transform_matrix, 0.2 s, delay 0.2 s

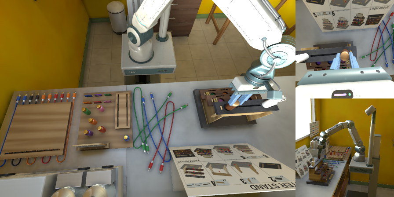R 491 373 249, 27 0 -96, 1 -100 0, 27. Base. Camera 669 1 740, -40 3 -92, 6 100 1
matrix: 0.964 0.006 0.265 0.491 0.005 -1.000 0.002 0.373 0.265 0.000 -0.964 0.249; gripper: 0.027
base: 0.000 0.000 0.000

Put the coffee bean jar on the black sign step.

matrix: 0.971 0.006 0.238 0.490 0.005 -1.000 0.004 0.373 0.238 -0.003 -0.971 0.246; gripper: 0.000
